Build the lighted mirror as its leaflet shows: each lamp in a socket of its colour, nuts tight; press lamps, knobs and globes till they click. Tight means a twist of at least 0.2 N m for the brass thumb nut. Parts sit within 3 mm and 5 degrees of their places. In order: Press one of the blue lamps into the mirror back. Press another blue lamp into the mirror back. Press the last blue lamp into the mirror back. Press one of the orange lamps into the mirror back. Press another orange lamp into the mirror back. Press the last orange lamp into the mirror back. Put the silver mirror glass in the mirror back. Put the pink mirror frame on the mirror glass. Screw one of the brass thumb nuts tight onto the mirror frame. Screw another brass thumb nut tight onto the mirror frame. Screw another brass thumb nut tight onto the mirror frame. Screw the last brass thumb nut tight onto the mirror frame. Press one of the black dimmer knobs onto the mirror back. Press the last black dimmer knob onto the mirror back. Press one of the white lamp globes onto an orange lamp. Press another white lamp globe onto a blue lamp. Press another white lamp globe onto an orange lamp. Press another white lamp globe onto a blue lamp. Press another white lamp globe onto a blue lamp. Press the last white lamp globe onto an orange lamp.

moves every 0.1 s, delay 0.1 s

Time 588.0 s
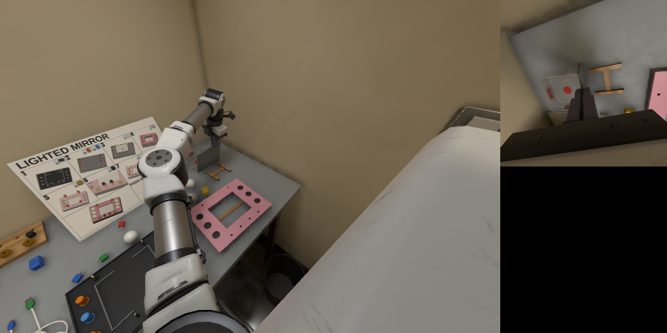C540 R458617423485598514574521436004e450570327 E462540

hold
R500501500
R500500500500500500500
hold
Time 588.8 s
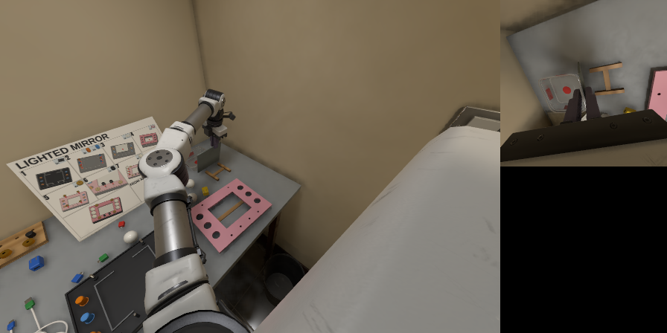C540 R458618423484598513574521436009e450570327 E462540

R493506494
R493505494
R494505494
R496503496
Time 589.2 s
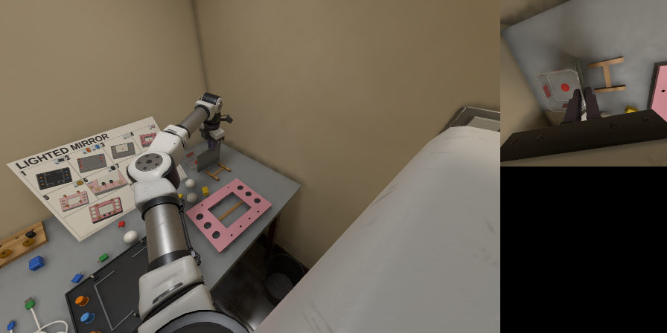C540 R455620420484598514574521436009e446571324 E462540

hold
hold
R500500500500500500491
hold
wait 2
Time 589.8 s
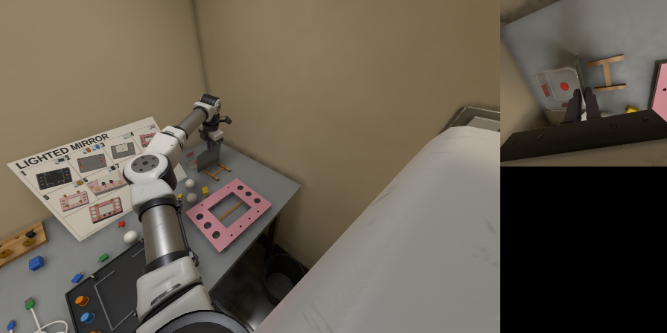C540 R454621419484598514574521436008e444572323 E462540

hold
hold
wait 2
R500495500
R500489500
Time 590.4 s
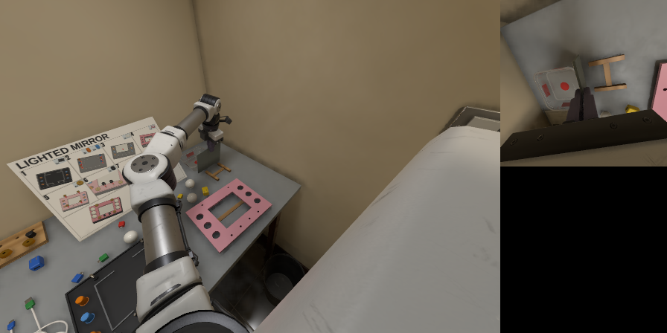C540 R454621419484598514574521436004e444571323 E462540

R501477500
R504470498
R510471492
R518478485
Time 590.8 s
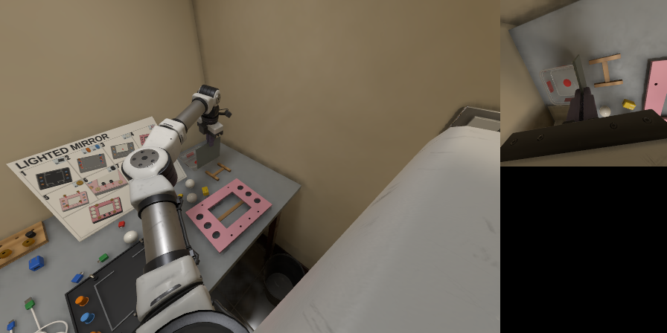C540 R455612419484598514574521436003e445568323 E462540

R524486479
R527491476
R522496481
R514498488
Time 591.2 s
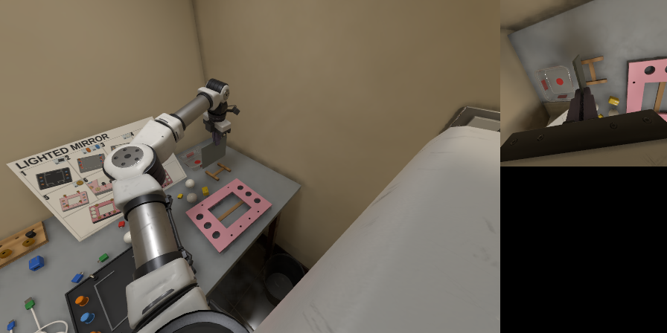C540 R465606410484598514574521436003e441563320 E462540

R507499494
hold
hold
hold
B499501501
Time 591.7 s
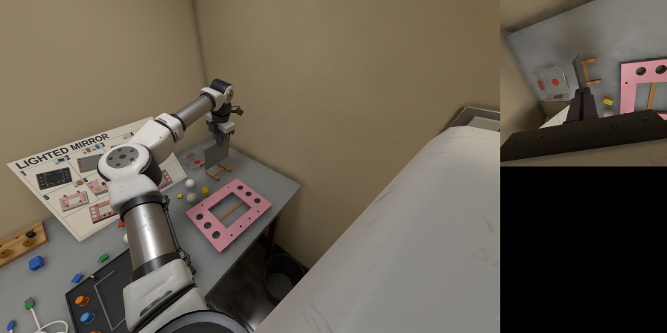C540 R467606408484598513574521436003e440563319 E462540

B498506503
B495513506
B492520510
B489526513
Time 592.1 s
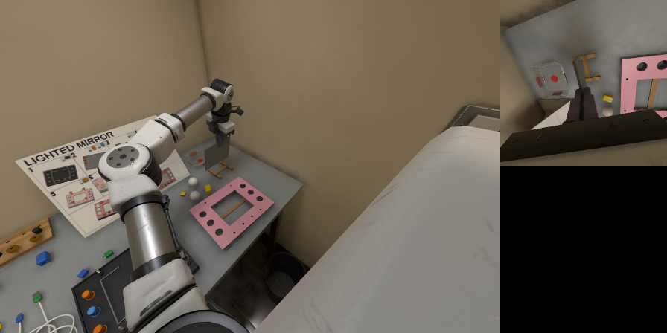C540 R467606408484598513574521436003e441563320 E462540

B487531516
B485535518
B484538520
B483541521
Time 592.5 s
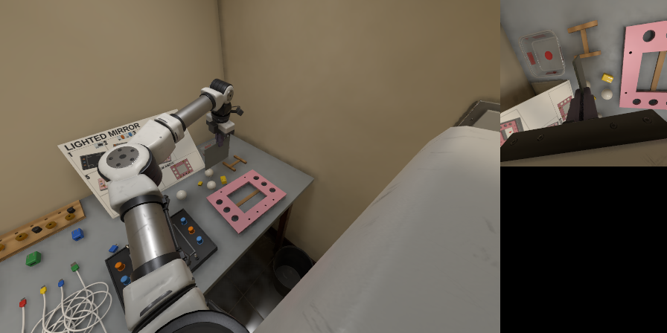C540 R467606408484598513574521436003e442563321 E462540

B482542522
B482542522
B482541521
B483539520
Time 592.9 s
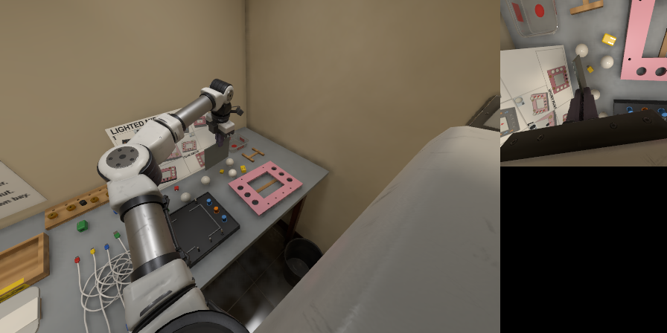C540 R467606408484598514574521436003e442563321 E462540

B485536519
B487532517
B489527514
B492521510
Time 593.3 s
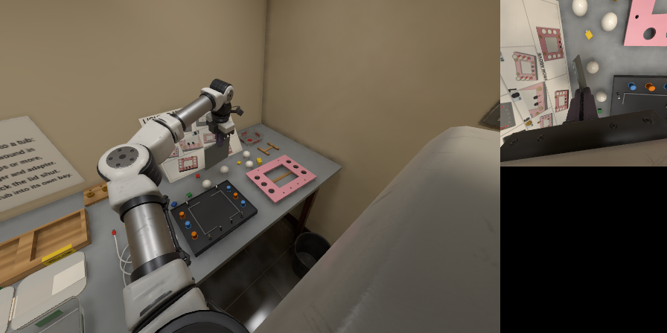C540 R467606408484598514574521436003e441563320 E462540

B494514507
B497507504
hold
hold
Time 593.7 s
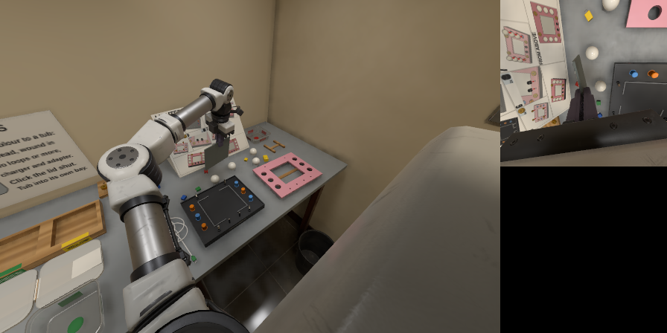C540 R467606408484598514574521436003e440563319 E462540

hold
hold
R500498499
R501496495501500501500
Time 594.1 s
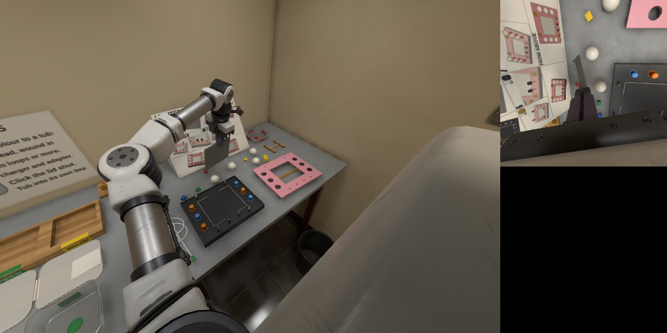C540 R467606408484598513574521436003e440563319 E462540

R501493489502501502500
R503494476504503504500
R505497463506504505500
R506501453507505507500
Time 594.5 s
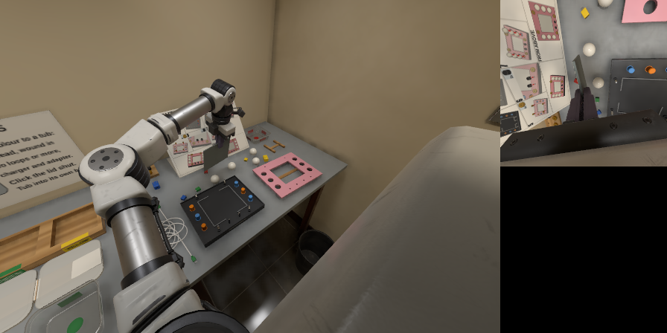C540 R468604401481596518571527435003e435561315 E462540

R507502448508506508500
R508503445508506508500
R508503445508506508500
R507503446508505508500e481491470
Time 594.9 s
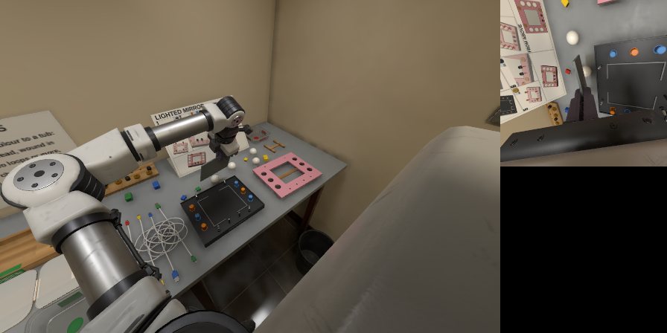C540 R471605380472591532562542434003e422556301 E462540

R507504448508505508500e485493473
R506505456507505507500
R505509467505504505500
R503515481502502503500
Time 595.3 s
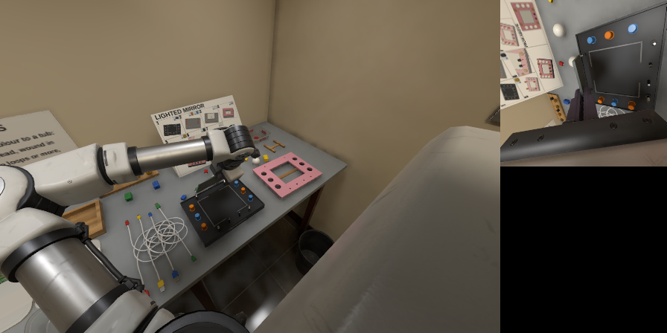C540 R473607360466583544552556435003e416552289 E462540

R501520492
R500517498
R501511500501500500500
R501505500
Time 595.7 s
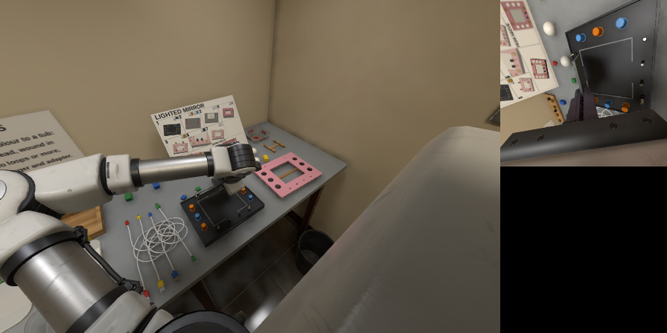C540 R474614356465582545550557435003e415554288 E462540

hold
hold
hold
R501501501499500502500
R502503503498500503500
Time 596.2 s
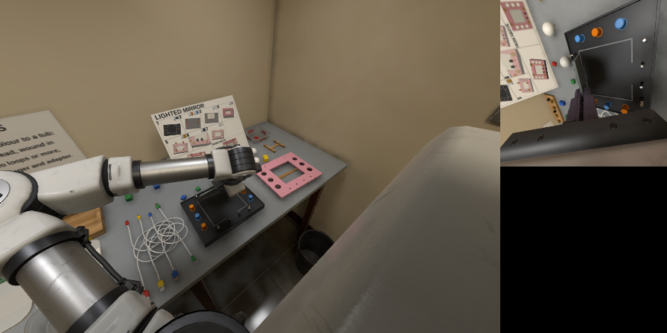C540 R474615357465582545550557435003e415555289 E462540

R503505503498500503500
R502506502499500502500
R501505501
R500503501
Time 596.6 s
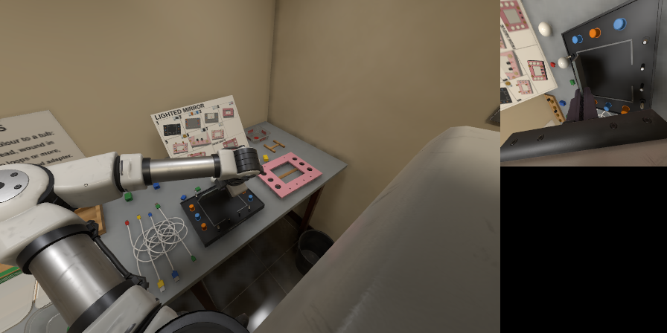C540 R475618358462582543548557434003e417554292 E462540

R501501501
R502500501
R503500502
hold
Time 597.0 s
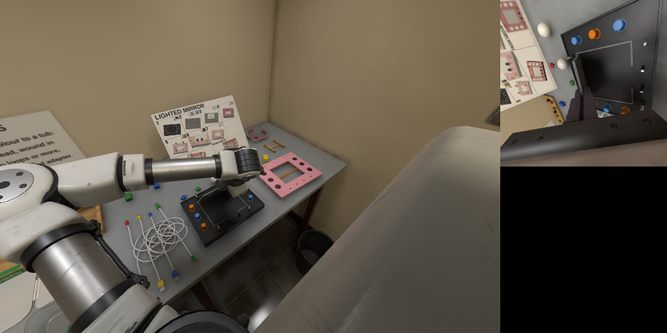C540 R475618358462582543548557434003e417555293 E462540

R500501500501500499500
R498502498503500497500
hold
hold
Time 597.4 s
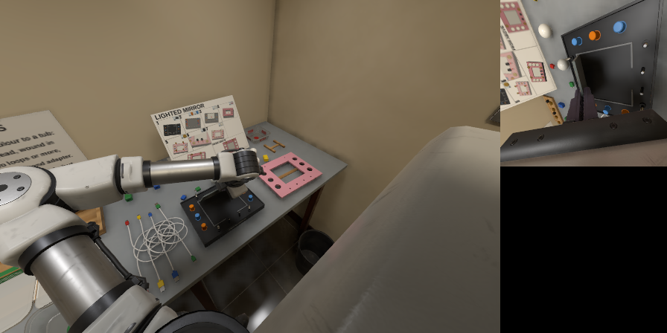C540 R475619358464582545550558435003e417556292 E462540

R501499500500500500500
hold
R500500500500500499532
hold
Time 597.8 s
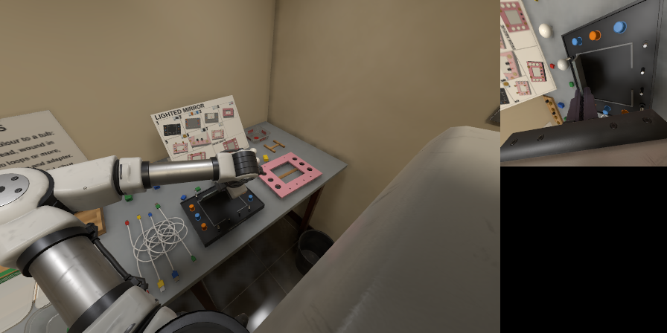C540 R475619358464582545550557435003e416556292 E462540

hold
hold
hold
hold
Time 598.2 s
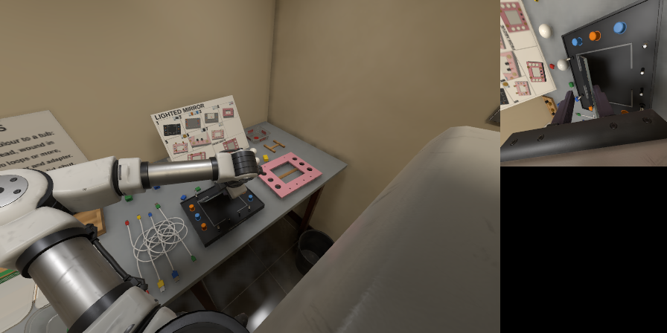C540 R475619358465582545551557435036e416556292 E462540

R500500499
R501504497
R502508495
R505512492
R507513490
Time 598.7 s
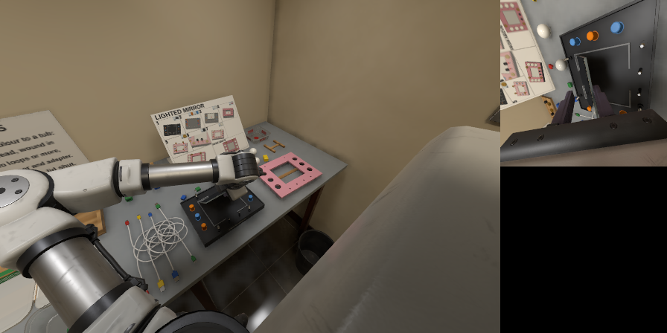C540 R476621357465582545551557435036e416557292 E462540

R508515489
R508517489
R508519490
R508519491
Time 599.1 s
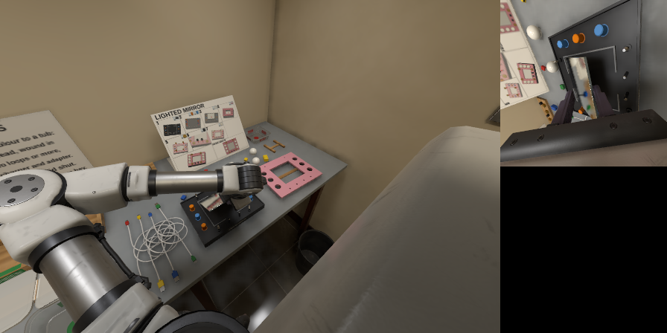C540 R479627353465582545551557435036e417559295 E462540

R506518493
R505517494
R503515495
R502513497
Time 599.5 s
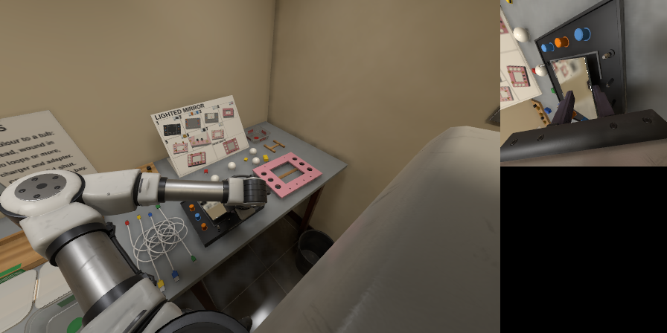C540 R481634349465582545551557435036e418563298 E462540

R502508497
R502502497
R503500497
R503499497
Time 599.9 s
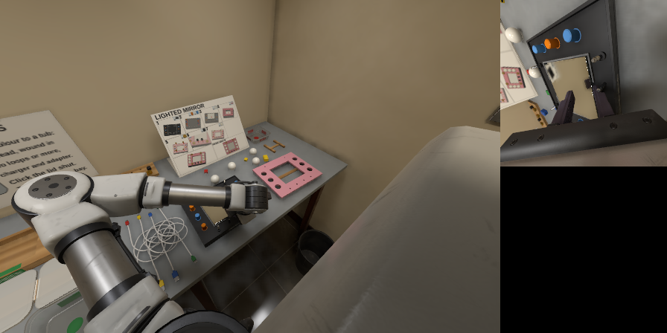C540 R482638348465582545551557435035e419564300 E462540

R502495497
R502488497
R503479497
R503474497
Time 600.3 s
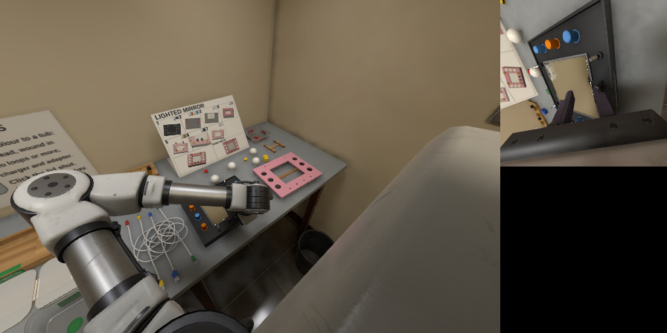C540 R483636347465582545551557435035e419563299 E462540

R502477498
R501484498
R501492499
R500497500
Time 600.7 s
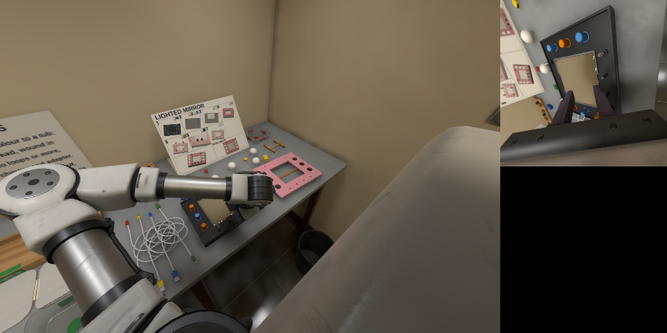C540 R484627346465582545550557435035e419559298 E462540

hold
hold
R503499503499503501540
R507499508497508501540
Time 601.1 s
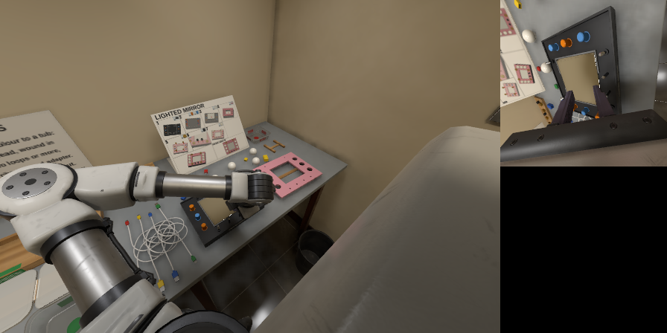C540 R484626346465582545550557435035e419558297 E462540

R514500516494515501540
R520502523491522501540
R527504531487529502537
R530505535485533502500e512510519
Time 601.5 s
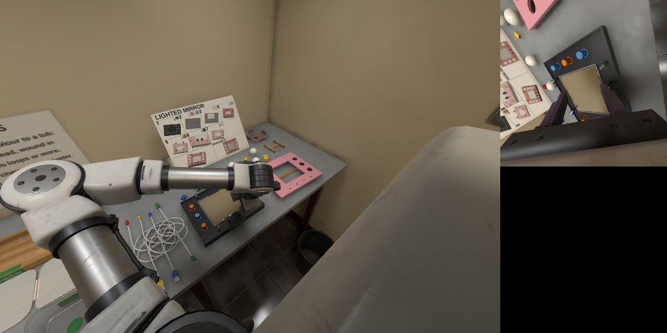C540 R491626353474586544531550420068e421558300 E462540

R532505537485536502500e515513522
R533505536485537502500e520513525
R533505536485537502500e524513527
R532505536485536502500e530514530
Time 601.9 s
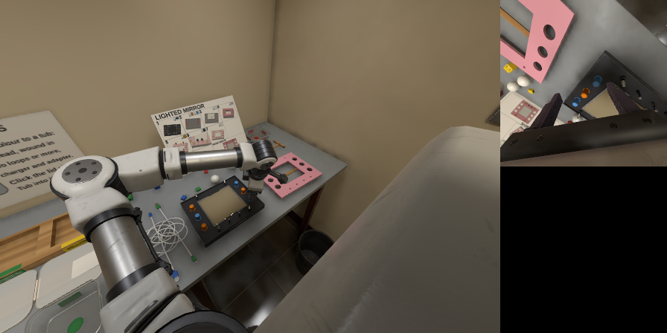C540 R504629368491594532484531406084e427563308 E462540

R531505536485536503500e534516531
R531505534485537503500e541515532
R529504532486535502500
R525504529488530501500
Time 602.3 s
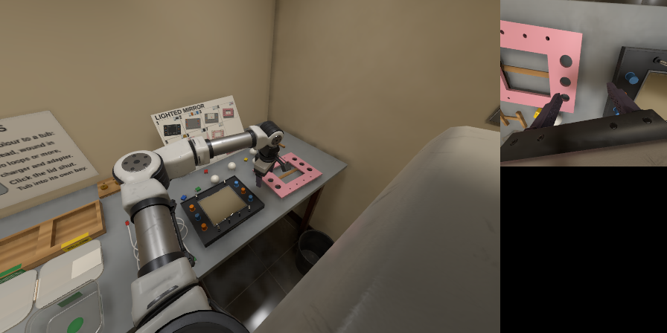C540 R517631383500599512438509422084e441569321 E462540

R518505522491523501500
R512506514494516501500
R505507507497508501500
R501508503
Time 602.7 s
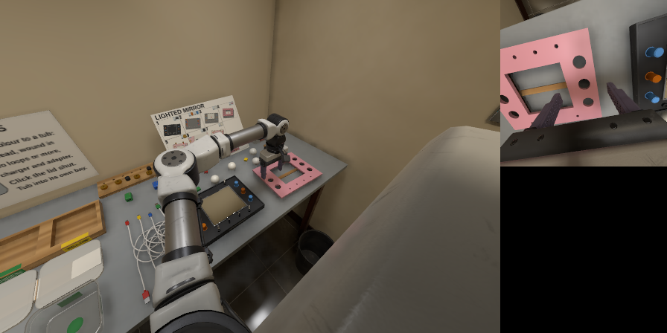C540 R524633391500600500417500444084e456573329 E462540

R500506501
hold
R500500500
hold
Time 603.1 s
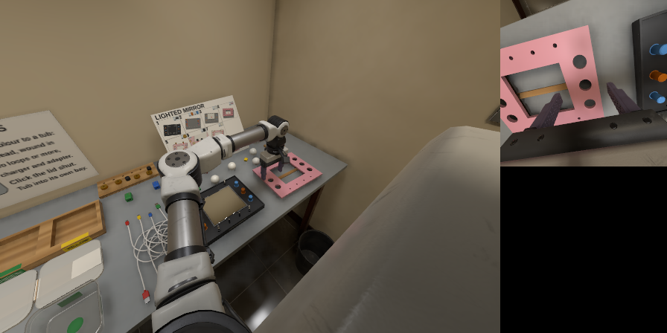C540 R524635391500600499417500444084e458574330 E462540

hold
R500504500
R501509500
R501516500
R501519500
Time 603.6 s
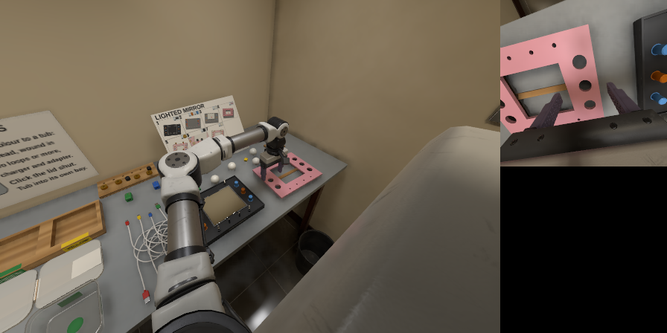C540 R524636391500600500417500444084e458575330 E462540

R500518500
R500513500501500500473
R500507500
R500503500
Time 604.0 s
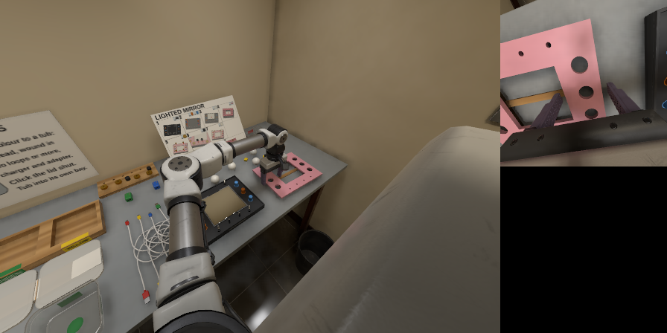C540 R524643391500600500417500444084e458578330 E462540

hold
hold
hold
hold
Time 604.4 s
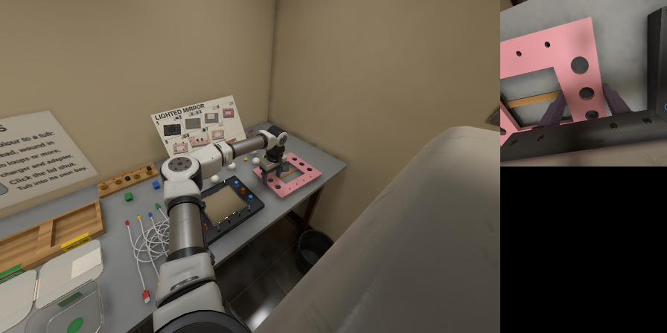C540 R524644391500600501417500444067e457579330 E462540

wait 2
R500493500
R500485500
R499475500
R496470497
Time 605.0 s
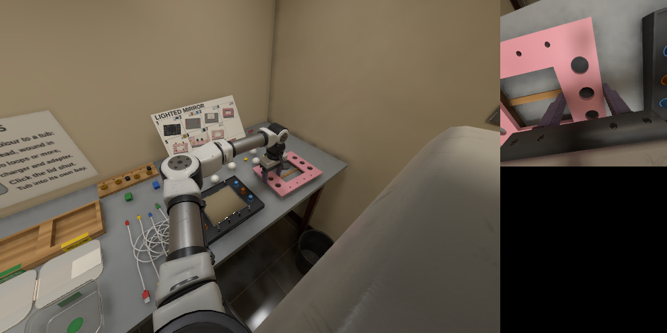C540 R524640391499600500417499444067e458577330 E462540

R485475490
R474484482
R462493474500499499500
R456497469500498499500
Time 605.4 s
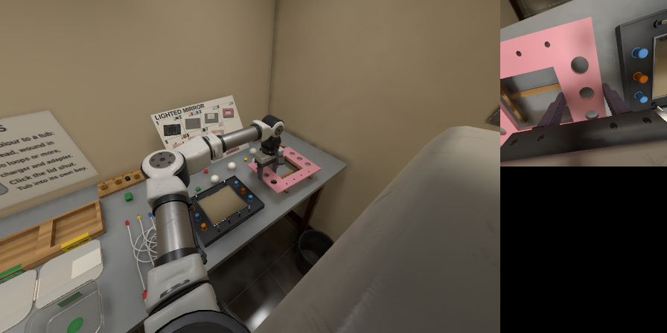C540 R517632386499600500417500444067e451572327 E462540

R453499467
R452499467500498499500
R452500467
R452500466500498500500
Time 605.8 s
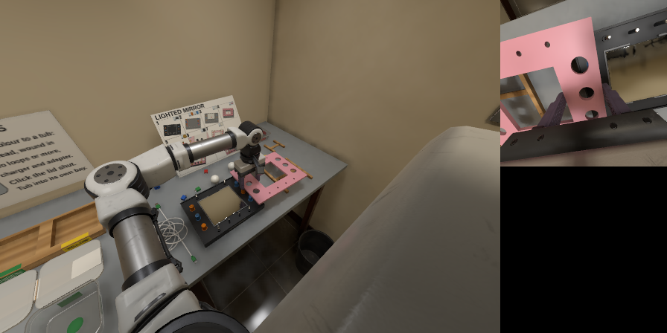C540 R497631372500600501419500442067e431571315 E462540

R453500466
R453499467
R452499467499499499500
R452499467500498499500
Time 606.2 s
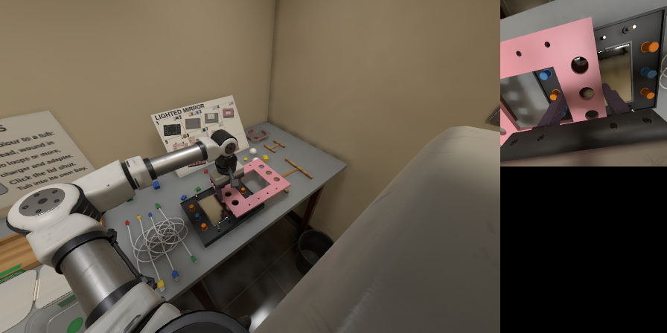C540 R478632359500600501419500441067e416570297 E462540

R453500467500498499500
R455500468500498500500e479505451
R464500474
R474501481
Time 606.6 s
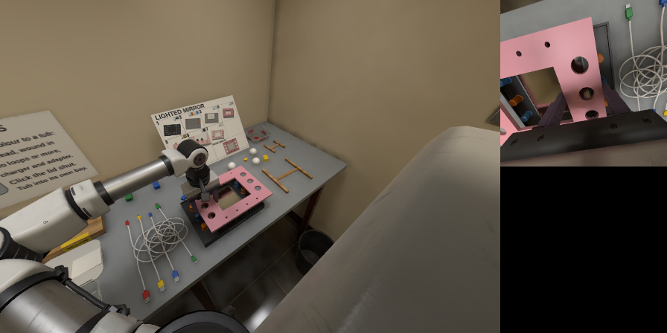C540 R459632345500600500421500439067e405570276 E462540

R485503490
R493505496
hold
hold
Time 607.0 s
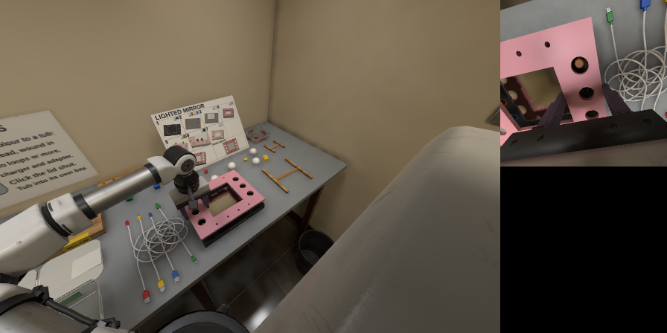C540 R453633342499600500421499439067e402572268 E462540

R500499500
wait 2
R501500501501500499500
R501501501
R502501501502500499500
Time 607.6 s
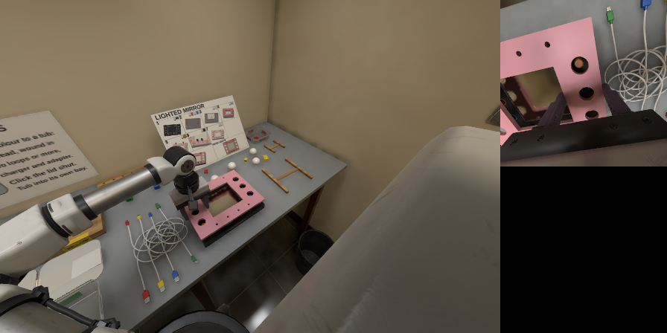C540 R453634342500600500421500439067e402572267 E462540

R502501501
R501502500
R500504500
R500505500
